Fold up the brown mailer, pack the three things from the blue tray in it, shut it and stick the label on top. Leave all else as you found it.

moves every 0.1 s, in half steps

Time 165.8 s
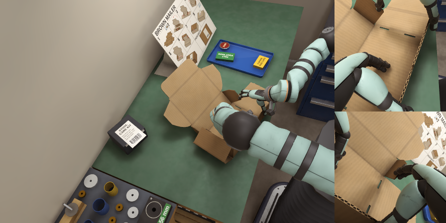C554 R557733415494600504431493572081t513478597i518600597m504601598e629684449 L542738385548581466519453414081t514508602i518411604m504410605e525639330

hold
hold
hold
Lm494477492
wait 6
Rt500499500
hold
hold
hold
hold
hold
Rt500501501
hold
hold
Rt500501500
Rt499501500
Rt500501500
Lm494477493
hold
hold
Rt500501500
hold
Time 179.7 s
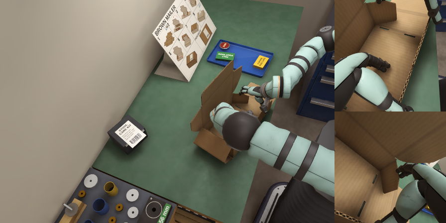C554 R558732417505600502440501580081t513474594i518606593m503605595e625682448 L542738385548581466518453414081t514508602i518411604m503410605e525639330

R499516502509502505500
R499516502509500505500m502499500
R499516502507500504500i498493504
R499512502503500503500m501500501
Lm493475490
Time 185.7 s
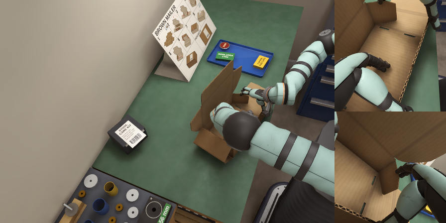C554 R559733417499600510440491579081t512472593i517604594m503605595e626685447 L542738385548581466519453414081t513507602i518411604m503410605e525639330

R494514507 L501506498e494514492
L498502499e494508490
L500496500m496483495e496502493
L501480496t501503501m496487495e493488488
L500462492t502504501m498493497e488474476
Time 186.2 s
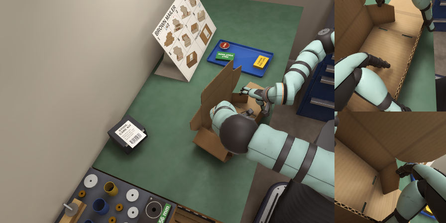C554 R558734417498599510440491579081t511472593i516605594m503606594e625684447 L542735384549580465518452414081t511508603i518411604m499392600e524638328

R499512502 L494452486508498502500t502504501m503510504e480466459
Rt501503502 L485452481519494505500m504516505e479460450
L479454478527492506500m504515504e480454445
L476456474531492507500m502509501
L476458474533490507500
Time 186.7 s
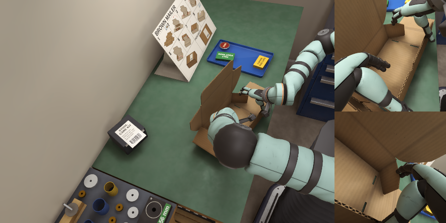C554 R558734417498599510440491579081t512473593i517605593m503606594e625684447 L537722379545589488526474407081t513510603i518411604m503409605e519626314

L476458476533490507500
L470464473533490509500
L461470468535490510500
L452484465533492509500
L446498462529494508500
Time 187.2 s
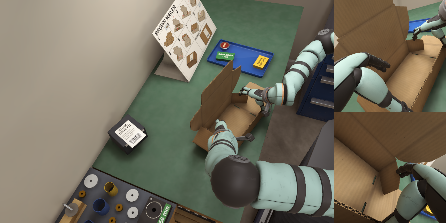C554 R558734417498599510440491579081t512473593i517605593m503606594e625684447 L526715371536591520536507407081t513511603i518411604m504410605e516623294

L446504464525496507500
L447506466525496507500
L452508470521496508500
L471504479511496505500
L490500493504498501500
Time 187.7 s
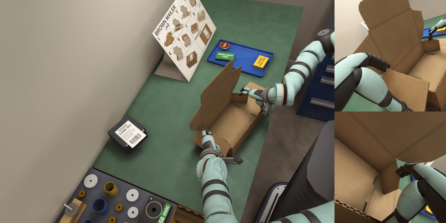C554 R558734417498599511440490579081t511473593i516605593m503606594e625684447 L514716363529588536537525411081t513511603i518411604m504410605e517647265

hold
hold
hold
L496514501512490503500t500492501i500503501m500504500e498496508
L488530497523480507500i500505501m500506500e497500510
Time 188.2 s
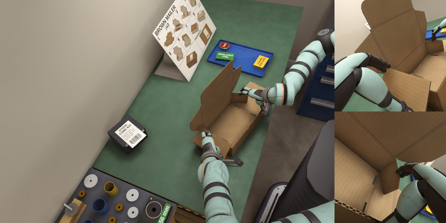C554 R558734417498599511440490579081t511473593i517605593m503606594e625684447 L514719363526586543542531414081t513506604i518413605m504412605e517648265

L485536494525476507500t500494501i500505501m500506501
L483536493525476507500i500503500m500505500
L483536493525474507500i500500499m500503500
L487536496525474507500i500498499
L493534502523478507500i500497498
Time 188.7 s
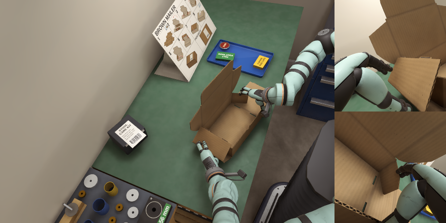C554 R558734417498599511440490579081t511473593i517605593m503606594e625684447 L509729362507574567556552436071t513503605i517421607m504418605e519659264

L502530509517482507500i500496498
L513514518507494506500i500494498
L520496524498510506500t500495501i500495499m500502501
L521486527491520504500t500501500i501494498m500500501
L521482529487524502500t500501500i501498499
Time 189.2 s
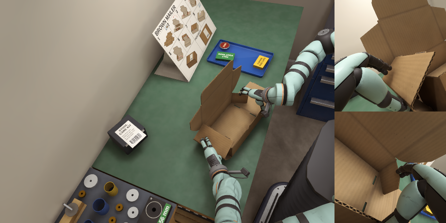C554 R558734417498599511440490579081t511473593i517605593m503606594e625684447 L513730368507574567550556434071t512502605i518418606m504419606e519665267

L520482531482526503500i500500499m500499500
L522486531480528505500i500499499e484462535
L522490531477528502500
L522492531473524501500i500497498
L522494531471520500500t501498500i500494498
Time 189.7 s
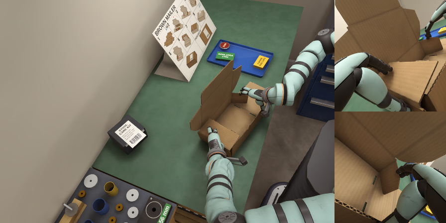C554 R558734417498599511440490579081t511473593i516605593m503606594e625684447 L519728375520586547531540413071t511503605i517421607m504418606e515655277

L520498531471516500500t502490502i500499500m500503500
L513498520481510501500t502481502i500505501m500506500
Lt502481501i500506501
Rt502503502m501497502 L501496502498500499500t502486501i500504501
Ri501494504 Lt503490499i500502500
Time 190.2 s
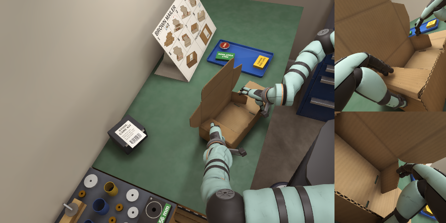C554 R558734417498599511440490579081t512475594i517606593m503606595e625684447 L521728378522591535525529408055t510491606i517425608m504422606e513648286

Lt503494500
L503498503t503497499i500498499
Lt502500500i500497499
L503500505500500500500t502503500i500495499m500500499
L501506517490508497500t502504500i500495499
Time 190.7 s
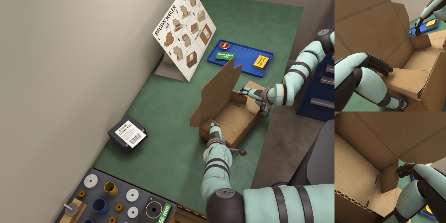C554 R558734417498599511440490579081t512475594i517606593m503606595e625684447 L521728379523592533523528407059t510494605i517422607m504423605e513648287

R501508502t501500500 L499512527480514496500t502504500i500495499m500499500
R501508504i501494504 L498520522476510495500t503509499i500497499m500495500
L500526515476502495500t504507499
Ri501495503 L502518507484498498500t504506499
L501506502m499498500
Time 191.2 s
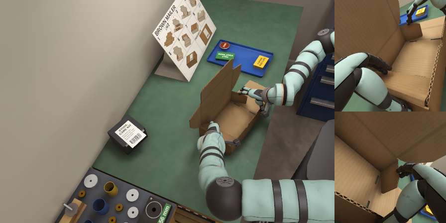C554 R558734418498599511440490579081t513475594i517607593m503606595e626684447 L521734382528595515519509402075t512506604i517419606m504418605e514651294

Rt500499499 Lt503501500
R500498500500500500500 L500498500500500500500t503499500
Lt502498500
Lt502497501m500501501
Lm500501500
Lt501496501m500501500
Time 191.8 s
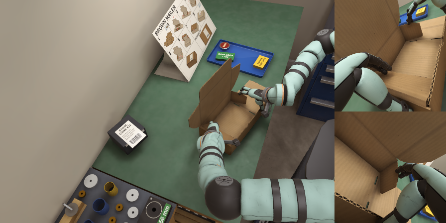C554 R558734418497599512440488579081t512473593i518605594m503604596e626684447 L521734382528595514519509402076t514506604i517419606m503417606e514651295

Rt500502501
R504504501495500496500t500503503i499494504m500498501 L502508499494494500500t501495501m500501500
R506510502491502493500 L499520496484488499500
R506510502t501503502 L497516497484488499500t500495501
R503510503t501501500i500493504 L496506501
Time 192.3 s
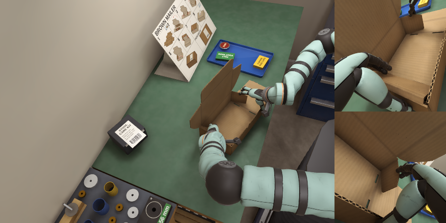C554 R558734418498599510440491579081t513476595i518607593m502605596e626684447 L520737381528596508525501403072t514503605i517419606m504418605e514644303

Ri500493504
Rt500499500
Ri500494503m501498501
Rt499499499 Lt500499500
hold
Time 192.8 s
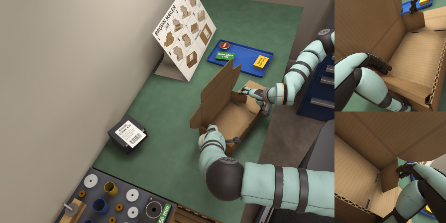C554 R558734418498599511440490579081t513474594i518607593m502605596e626684447 L520737381528596508525501403070t513501605i517419606m504418605e514644303

L503500503
Rt500501501
Rt500504503i500492505m501497502 Lt500499500
Rm501496502 Lt501500500m499501500
Lt501500500
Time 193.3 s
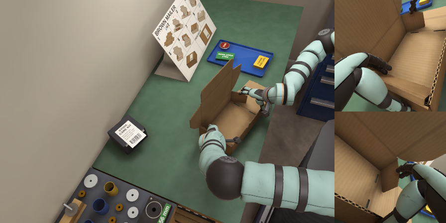C554 R558734418498599511440490580081t513475595i518607593m502605596e626684447 L520737381528596508525501403071t512502604i517419606m503418605e515644304

Rt500502501
Rt500501500i500493504m501497501
Rt500499499i500494504m501498501
R501506502
R499504504 Lt501500500m500500501
hold
R499502502i500495503
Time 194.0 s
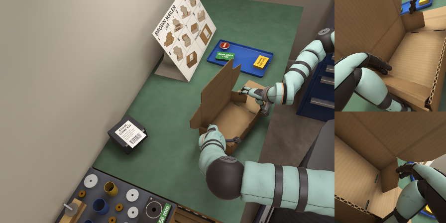C554 R558734418498599510440491580081t513474593i518607593m502605596e626684447 L520737381528596508525501403072t512503604i517419606m503419606e515644304

R499502502 Lm500500499
R499504502495500496500 Lm500500499
Rt500499500
hold
hold
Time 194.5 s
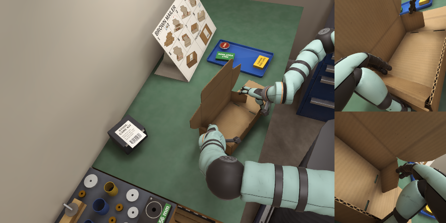C554 R558734418498600510440491580081t512473593i518606593m502604596e626684447 L520737381528596508525501403073t512503604i517419606m503418605e515644304

hold
R501504502497500497500
R499502502498500499500 L501498502t501499501
R500502500500500500500
R500500500500500500500 L503498503
L504498501
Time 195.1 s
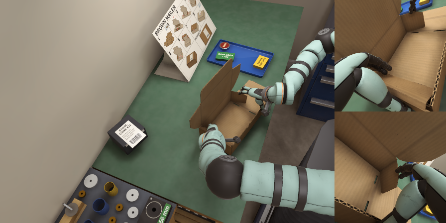C554 R558734418497599511440490579081t512473593i518605594m502604597e626684447 L520737381528596508525500403074t512505605i517419606m503418605e515644304

Lt502497500
hold
Lt502496500
Lt501499500i500501499m500503500
L502498501501504502500i500503499m500505500
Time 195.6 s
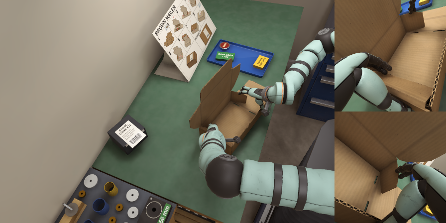C554 R558734418497599510440490579081t512473593i519605594m502604597e626684447 L520737381528596508525501403073t512504604i517419606m503418605e515644304

L502498499501508504500t501500501i500504500m500501501
Rm501500500 L501498498498510506500i500506500m500499500
L502500499498512506500i500506500
L502502499500512506500t500501500i500505500
L501500498502512507500i500506500
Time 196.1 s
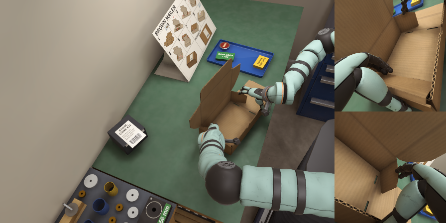C554 R558734418497599510440490579081t512473593i519605594m503604597e626684447 L520737381524597505516501401069t513505605i517426605m504419605e514647301

L500500500502512509500i500506500
L499502502500514508500
L499502504502516509500i500505500
L498502501504516509500i500505500
L498502499504520514500i500505500
